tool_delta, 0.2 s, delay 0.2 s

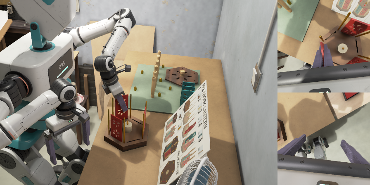R -211 800 795, 0 100 0, -71 0 -70, 128. L -33 849 1120, 32 94 13, 38 0 -93, 3. Base. Camera 948, 2 56 83, 100 -4 0

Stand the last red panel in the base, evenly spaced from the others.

R500500500 L498499508499499500497 B500500500
